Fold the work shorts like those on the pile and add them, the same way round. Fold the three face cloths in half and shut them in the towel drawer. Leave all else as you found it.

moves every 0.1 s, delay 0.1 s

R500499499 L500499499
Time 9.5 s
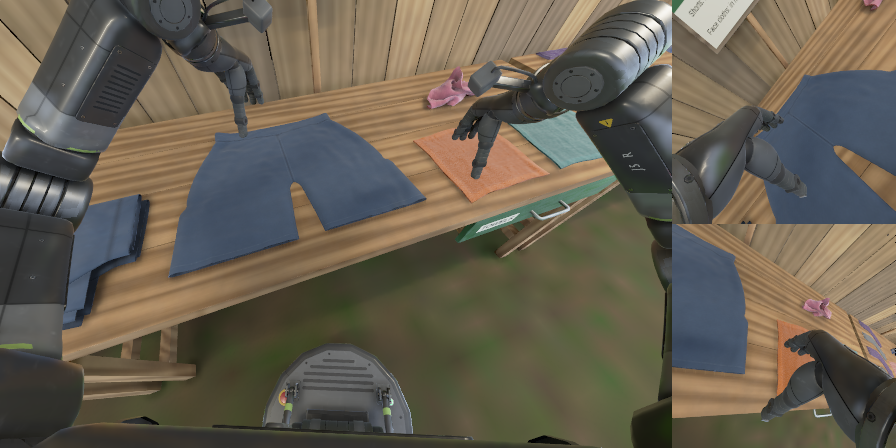C556 R566575345500600500503500600096t515488623i521606624m504606625r487607622l472604602e619566277 L458562360500600500497500400096t515512623i521394624m504394625r487393622l472396602e401556299 E502547

E490497
E466488
E433476
E402464
E380456
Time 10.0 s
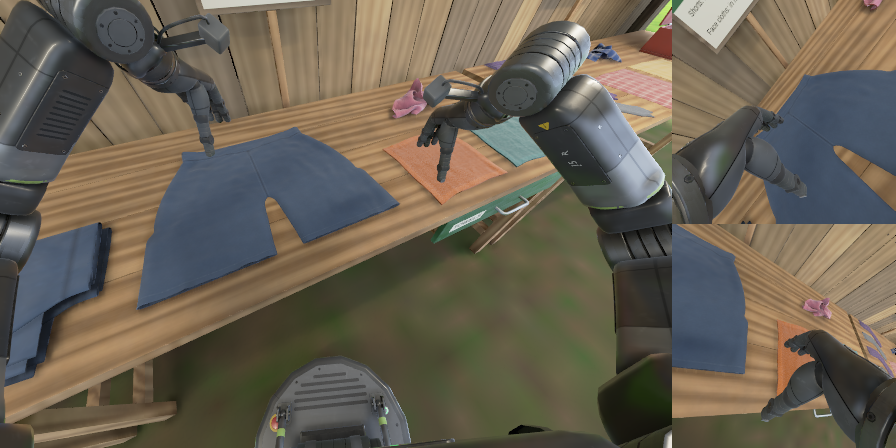C552 R546576353500600500486500599096t515488623i521606624m504606625r487607622l472604602e609567296 L437563350500600500513500401096t515512623i521394624m504394625r487393622l472396602e391557280 E492544

E374454
E385459
E412468
E447481
hold
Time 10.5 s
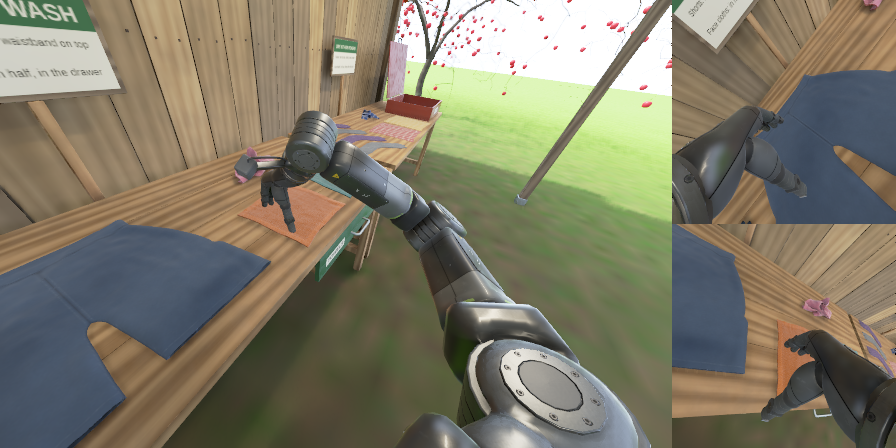C538 R471581356500600500434500575096t515488623i521606624m504606625r487607622l472604602e555572343 L382568292500600500566500425096t515512623i521394624m504394625r487393622l472396602e382562209 E458531

hold
hold
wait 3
E502500
E515502
E538506
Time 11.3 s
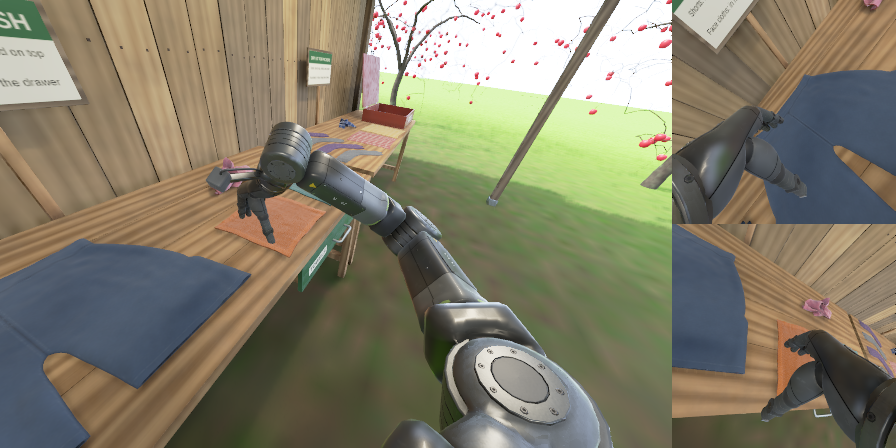C536 R464581354500600500430500571096t515488623i521606624m504606625r487607622l472604602e549572346 L379569286500600500570500429096t515512623i521394624m504394625r487393622l472396602e384563202 E455530

E567510
E596515
E623518
E644521
E658524
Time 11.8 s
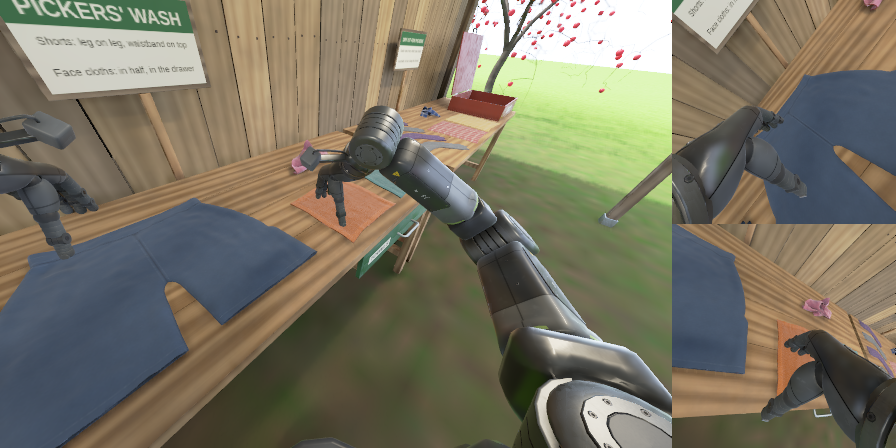C542 R522579358500600500468500595096t515488623i521606624m504606625r487607622l472604602e595570314 L415567333500600500532500405096t515512623i521394624m504394625r487393622l472396602e384561256 E481534

E666525
E664525
E656523
E642521
E619518
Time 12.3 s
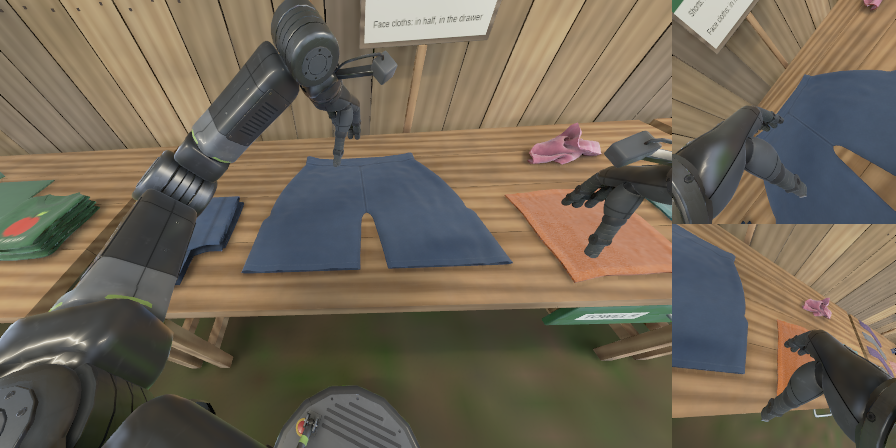C548 R607577307500600500544500590096t515488623i521606624m504606625r487607622l472604602e627568223 L514565365500600500456500410096t515512623i521394624m504394625r487393622l472396602e437559333 E527541

E592514
E560509
hold
hold
hold
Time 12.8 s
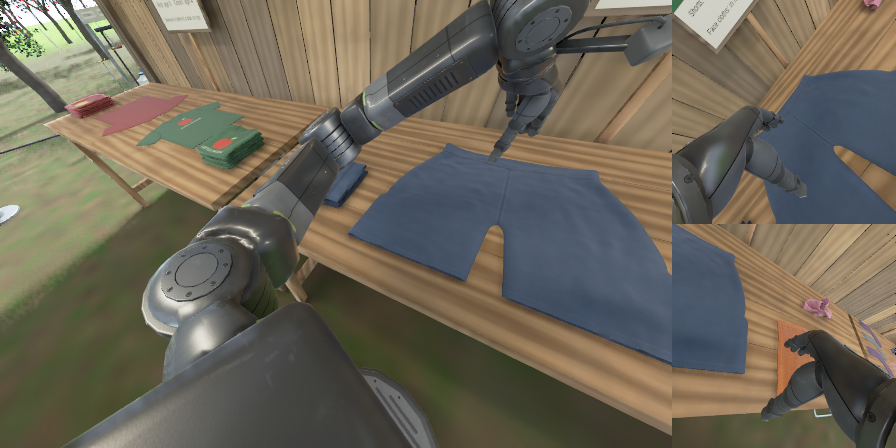C550 R630577250500600500581500559096t515488623i521606624m504606625r487607622l472604602e610568167 L575564344500600500419500441096t515512623i521394624m504394625r487393622l472396602e492558351 E554545

hold
hold
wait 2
E493500
E471501
E438503
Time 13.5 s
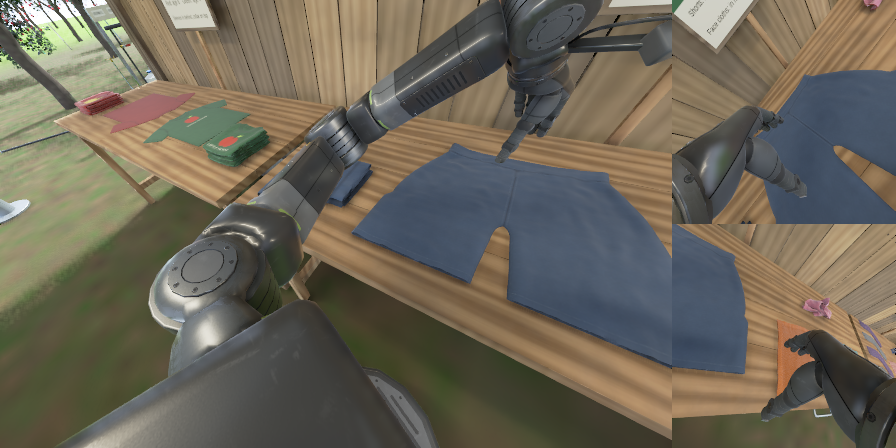C550 R630577250500600500580500559096t515488623i521606624m504606625r487607622l472604602e610568167 L575564344500600500419500441096t515512623i521394624m504394625r487393622l472396602e492558351 E554545

E405504
E379505
E365505
E367505
E383504
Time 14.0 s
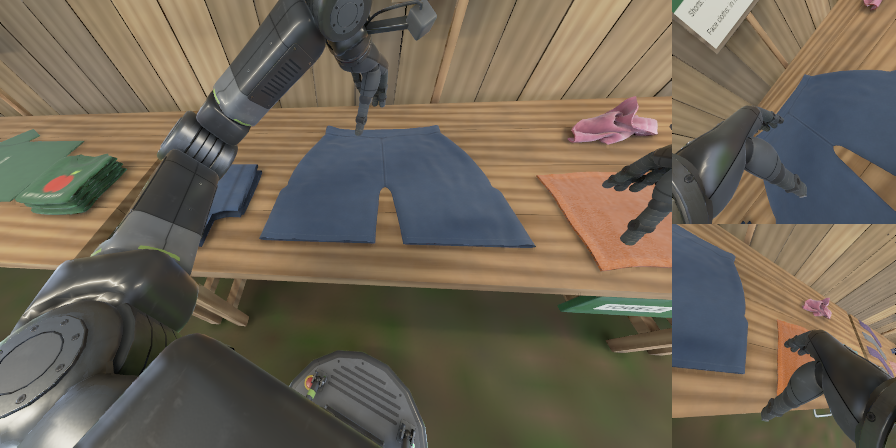C554 R601575316500600500537500593096t515488623i521606624m504606625r487607622l472604602e627566234 L504563366500600500463500407096t515512623i521394624m504394625r487393622l472396602e430557329 E522546

E411503
E447502
hold
hold
hold
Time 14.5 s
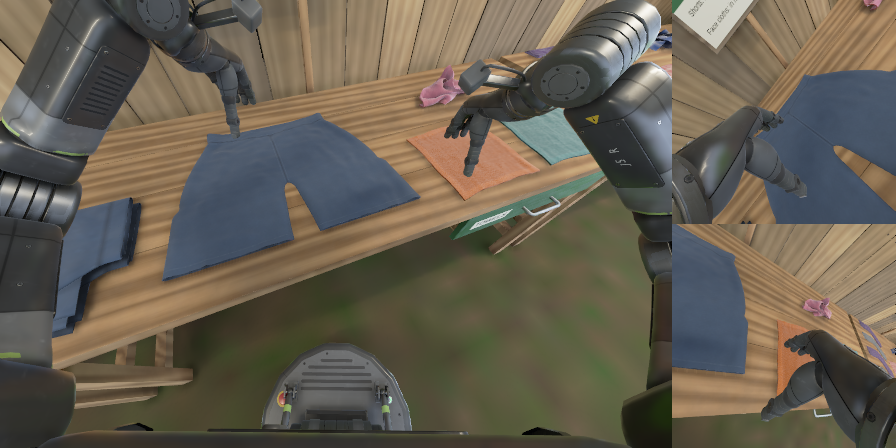C556 R562575347500600500500500600096t515488623i521606624m504606625r487607622l472604602e617566281 L454562358500600500500500400096t515512623i521394624m504394625r487393622l472396602e399556296 E500547

hold
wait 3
B500497503
B501491509
B501484515
B502478520
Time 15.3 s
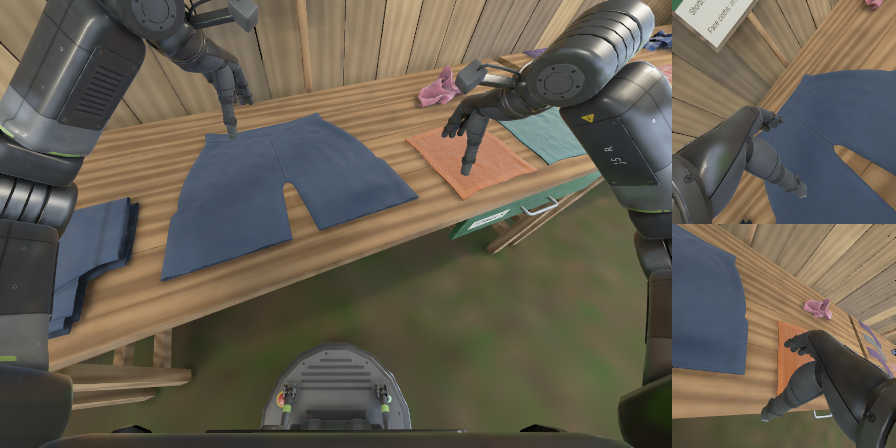C556 R562575347500600500500500600096t515488623i521606624m504606625r487607622l472604602e618566282 L453562358500600500500500400096t515512623i521394624m504394625r487393622l472396602e399556295 E500547

B502472525
R501499499 B503467531
B503462537
B504457541
B505452545
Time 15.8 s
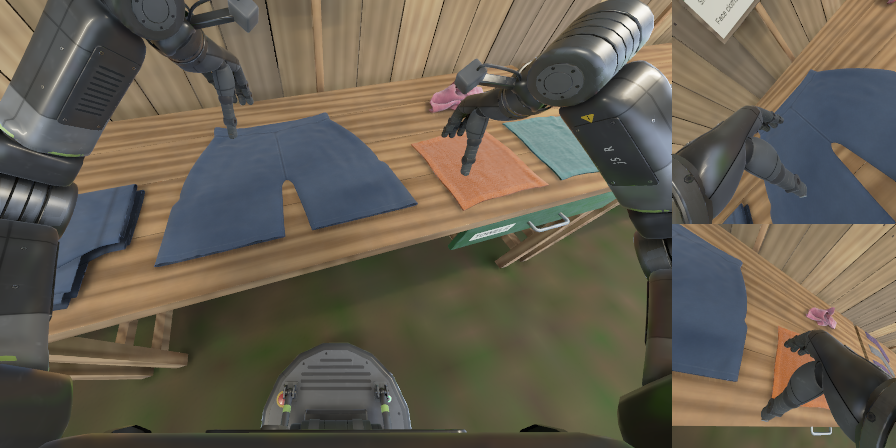C556 R562575347500600500500500600096t515488623i521606624m504606625r487607622l472604602e617566282 L453562358500600500500500400096t515512623i521394624m504394625r487393622l472396602e399556295 E500547

B505448549
B506444553
B507441557
B507438559
B507435562
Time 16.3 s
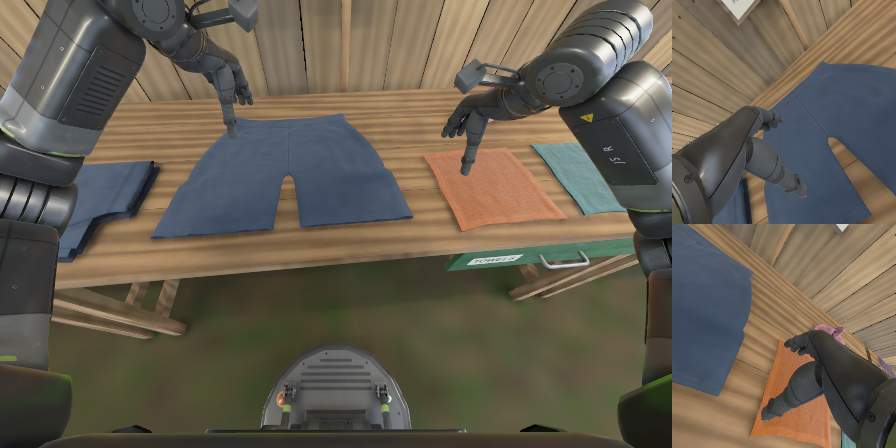C556 R562575347500600500500500600096t515488623i521606624m504606625r487607622l472604602e617566282 L453562358500600500500500400096t515512623i521394624m504394625r487393622l472396602e399556296 E500547

B508432564
B508431565
B508430566
B508430567
B508431566
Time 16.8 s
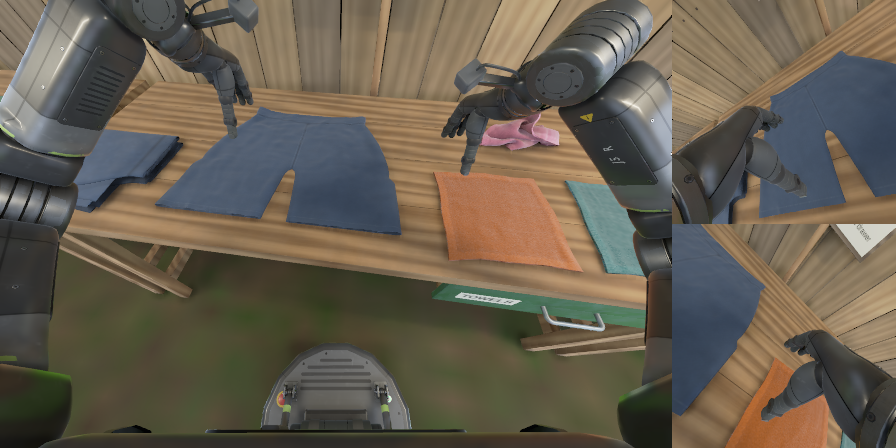C556 R562575347500600500500500600096t515488623i521606624m504606625r487607622l472604602e617566282 L453562358500600500500500400096t515512623i521394624m504394625r487393622l472396602e398556296 E500547

L499499499 B508431566
B508433564
B508434562
B508435561
B507439558
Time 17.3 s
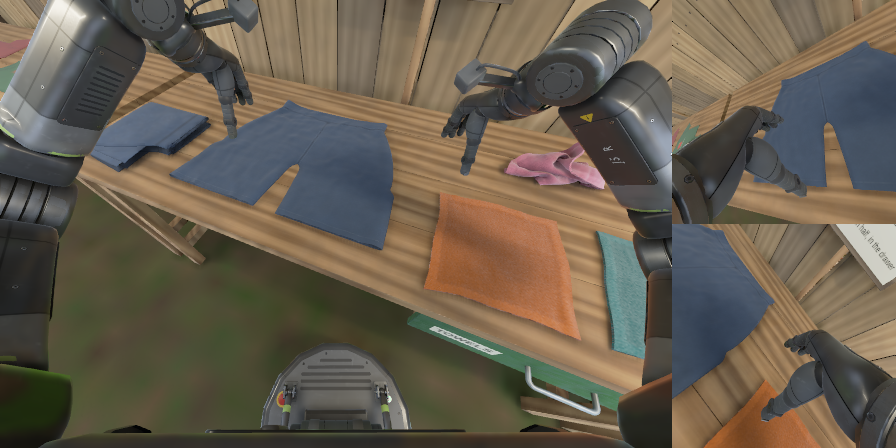C556 R562575347500600500500500600096t515488623i521606624m504606625r487607622l472604602e617566282 L453562358500600500500500400096t515512623i521394624m504394625r487393622l472396602e398556296 E500547

B506443554
B505446552
B505450548
B505454544
B504459539
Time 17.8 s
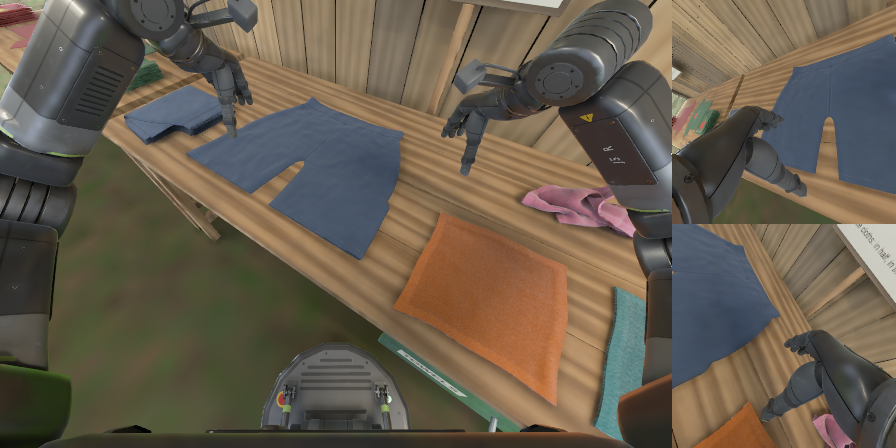C556 R562575347500600500499500600096t515488623i521606624m504606625r487607622l472604602e616566282 L453562358500600500500500400096t515512623i521394624m504394625r487393622l472396602e398556295 E500547

B503464534
B502470528
B502475523
B501481518
B501487513
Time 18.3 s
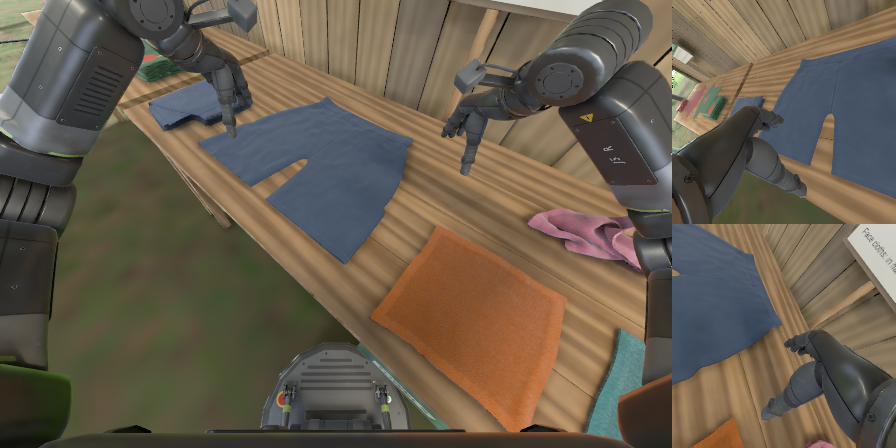C556 R561575347500600500499500600096t515488623i521606624m504606625r487607622l472604602e616566282 L453562358500600500500500400096t515512623i521394624m504394625r487393622l472396602e398556295 E500547

B501494506
hold
hold
hold
hold
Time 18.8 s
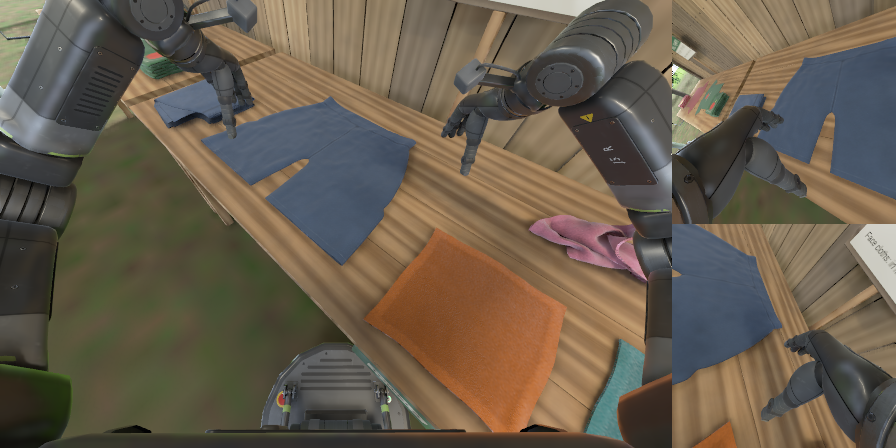C556 R562575347500600500499500600096t515488623i521606624m504606625r487607622l472604602e617566282 L453562358500600500500500400096t515512623i521394624m504394625r487393622l472396602e398556295 E500547

hold
hold
hold
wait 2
R498499500500500501500
R495499501501500503500
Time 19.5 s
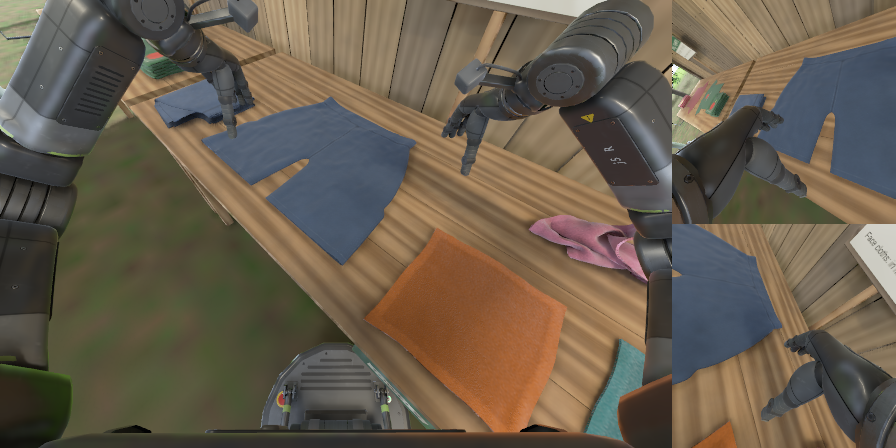C556 R562575347500600500500500600096t515488623i521606624m504606625r487607622l472604602e617566282 L453562358500600500500500400096t515512623i521394624m504394625r487393622l472396602e398556295 E500547

R491500503501499505500
R488500505502499507500
R485500508502499510500
R481499509502499512500e497504502
R477499510502500515500e497504502
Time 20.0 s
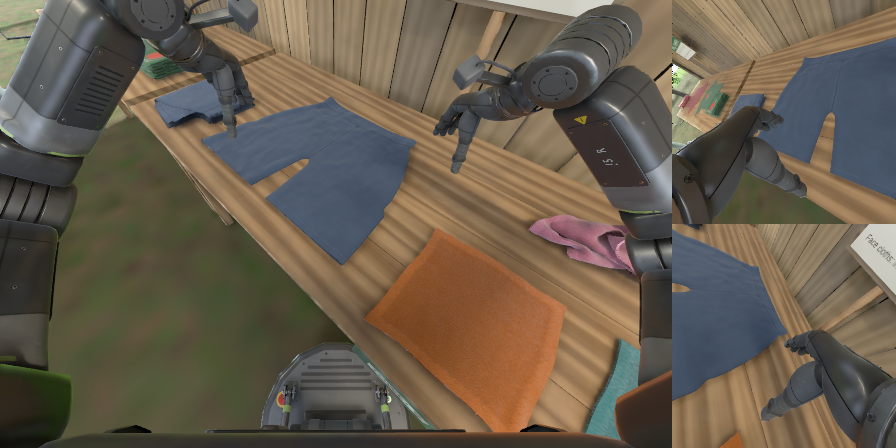C556 R556575350488599502498498600096t515488623i521606624m504606625r487607622l472604602e615568282 L453562358500600500500500400096t515512623i521394624m504394625r487393622l472396602e398556295 E500547

R475498511502500517500e495507503
R472497512502500519500e494510503
R471494514503500522500e494511503
R469492514503500524500e493512502
R468490515502501527500e492514503
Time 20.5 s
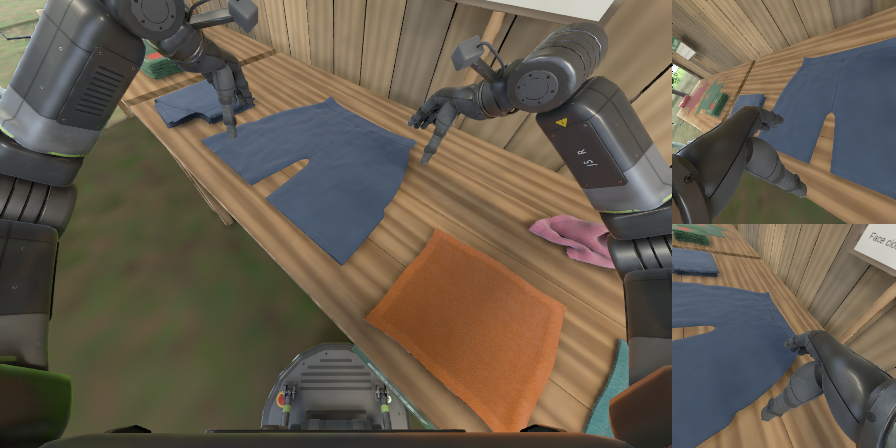C556 R543574356461592505499495600096t515488623i521606624m504606625r487607622l472604602e614571284 L453562358500600500500500400096t515512623i521394624m504394625r487393622l472396602e398556295 E500547

R469486515501502529500e491514503
R470485516500502532500e491516502
R473481516500503534500e491516501
R478478517500504536500e490517501
R483476518499504537500e489519501
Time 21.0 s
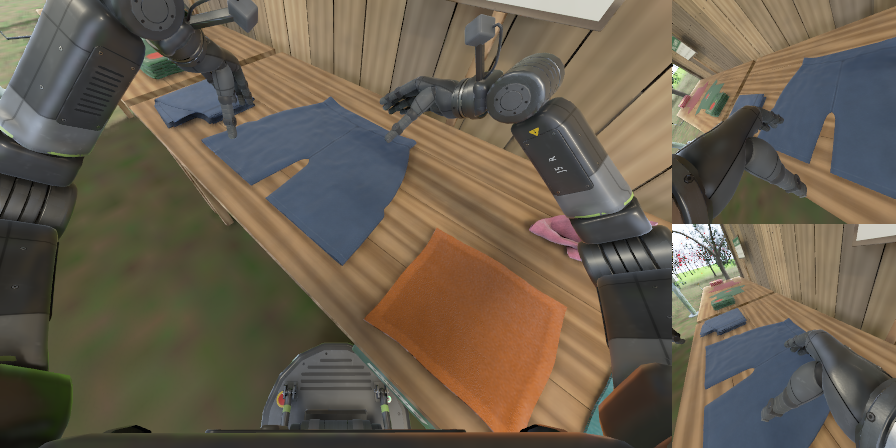C556 R526567364421561507505495600096t515488623i521606624m504606625r487607622l472604602e609578285 L453562358500600500500500400096t515512623i521394624m504394625r487393622l472396602e398556295 E500547

R489475520498505539500e488519500
R496474521497506541500e487520499
R505474522497507544500e487521498
R514476522497507545500e486522498
R523479523496508546500e485521498
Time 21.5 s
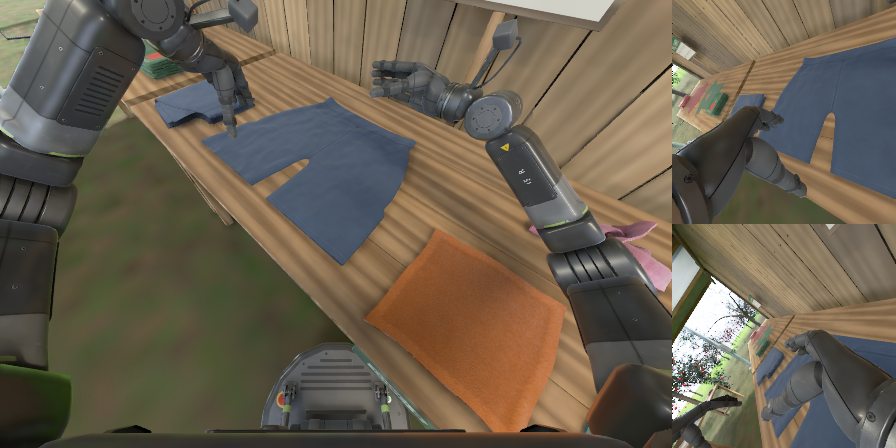C556 R521552375401499514514505599096t515488623i521606624m504606625r487607622l472604602e604587285 L453562358500600500500500400096t515512623i521394624m504394625r487393622l472396602e398556295 E500547

R532481522496508547500e484520498
R540484521497509549500e483519499
R547487519498509550500e481517500
R553491518497510552500e480514503
R557495517497509555500e478510506
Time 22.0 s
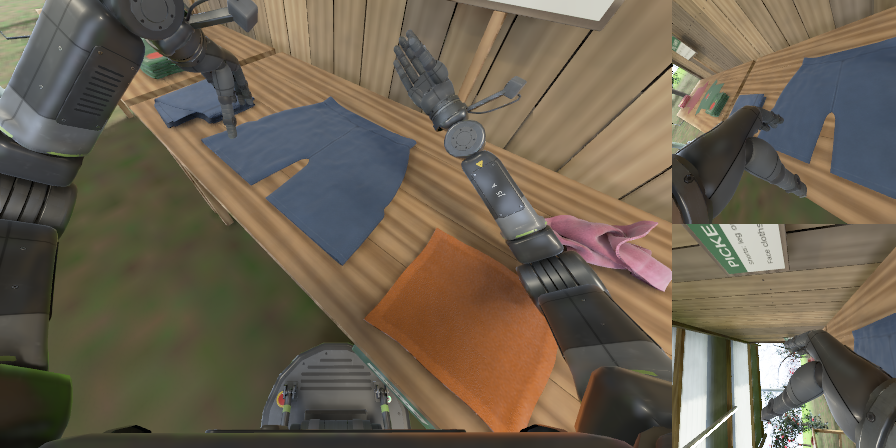C556 R539541387436429529515525596096t515488623i521606624m504606625r487607622l472604602e596597284 L453562358500600500500500400096t515512623i521394624m504394625r487393622l472396602e398556295 E500547

R561501517496510558500e477506509
R563507515496510561500e477501512
R557516514494509559500e480497514
R548524512492507556500e482493514
R538530511491506553500e484491514
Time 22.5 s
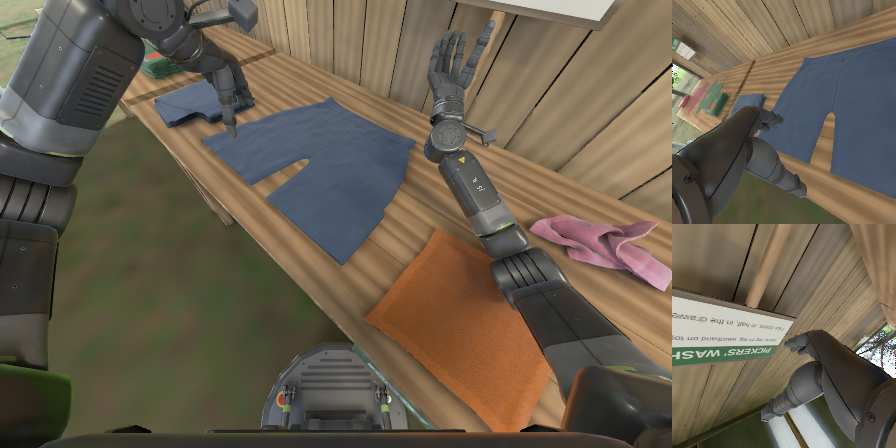C556 R572543396527412538498539592096t515488623i521606624m504606625r487607622l472604602e586599288 L453562358500600500500500400096t515512623i521394624m504394625r487393622l472396602e398556295 E500547

R527535509490505550500e487489513
R517539508488504548500e489488513
R507541506488502545500e491487512
R497541505488501543500e492487511
R490540504487501541500e493486511
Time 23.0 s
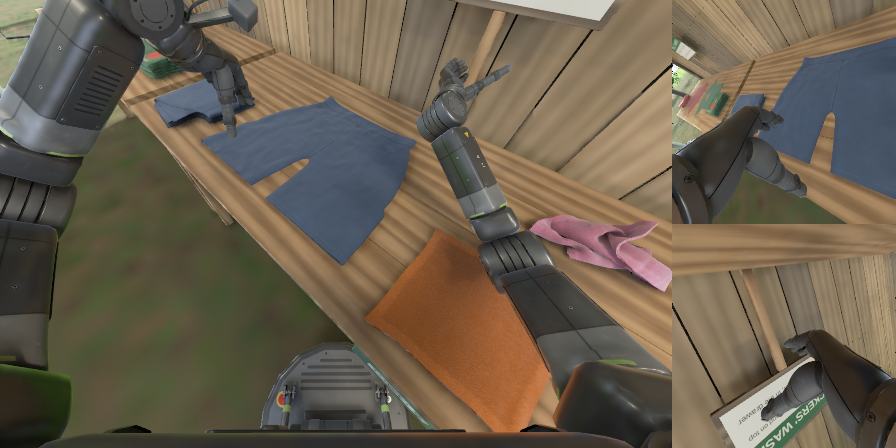C556 R587564401584471545469542585096t515488623i521606624m504606625r487607622l472604602e580594294 L453562358500600500500500400096t515512623i521394624m504394625r487393622l472396602e398556295 E500547

R484536503487501539500e495484511
R480531502488501537500e497483510
R477527500489501536500e498483510
R476521499490501534500e499483509
R476517498490502531500e499482508
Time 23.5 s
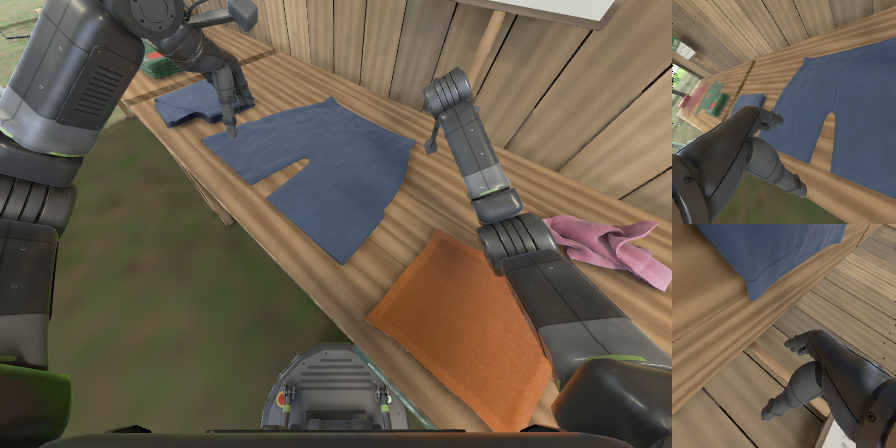C556 R579585403582538542446531578096t515488623i521606624m504606625r487607622l472604602e578587299 L453562358500600500500500400096t515512623i521394624m504394625r487393622l472396602e398556295 E500547

R477512497491503529500e500482508
R478509497491504528500e500483507
R480505496491505526500e501483507
R481501496492505524500e501483506
R483498496493505523500e501485505
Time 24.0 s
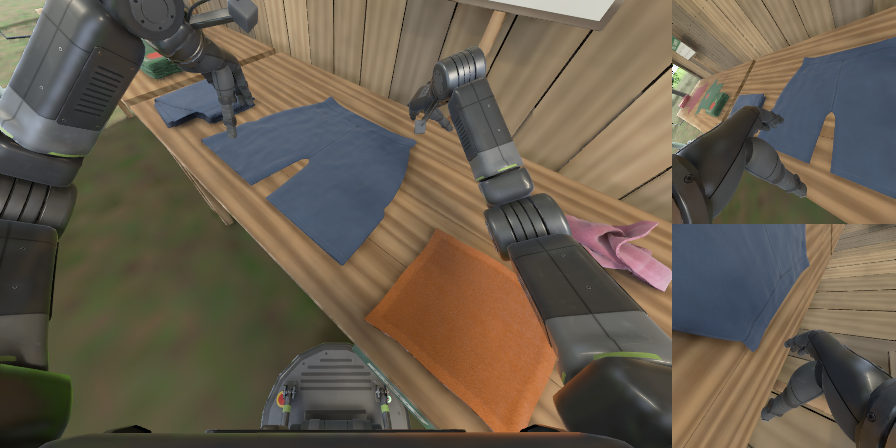C556 R566593401555578529439514578096t515488623i521606624m504606625r487607622l472604602e579579302 L453562358500600500500500400096t515512623i521394624m504394625r487393622l472396602e398556295 E500547

R485496496493505520500e499487503
R486495496493505518500e499487503
R487495496494504516500e500488503
R489494496495504514500e501491502
R492494496496503512500e501492502
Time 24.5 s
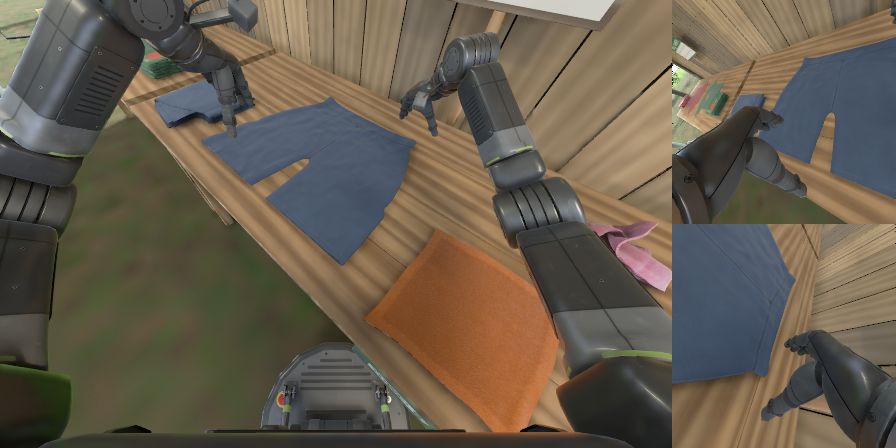C556 R557593399527595514443504582096t515488623i521606624m504606625r487607622l472604602e579572304 L453562358500600500500500400096t515512623i521394624m504394625r487393622l472396602e398556295 E500547

R493494497497503509500e500493502
R495495497497502507500
R497497497498502505500
R498497498499501503500
hold
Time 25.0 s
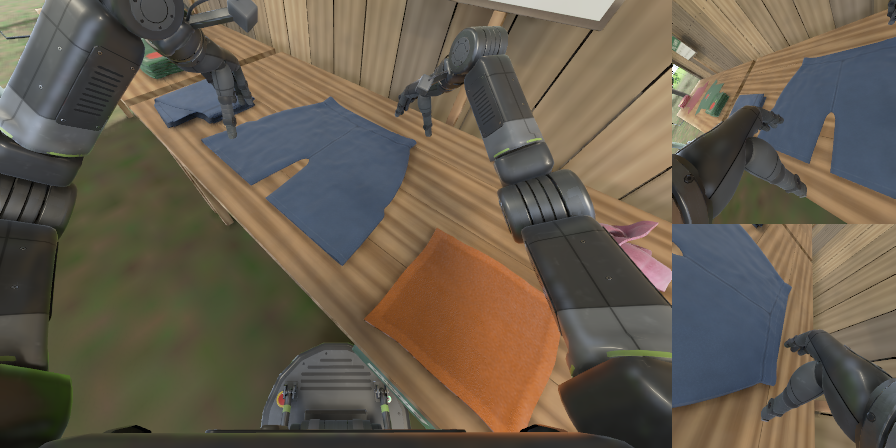C556 R554591398513599508447500585096t515488623i521606624m504606625r487607622l472604602e580570304 L453562358500600500500500400096t515512623i521394624m504394625r487393622l472396602e398556295 E500547

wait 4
R500498498
hold
R501498498
hold
hold
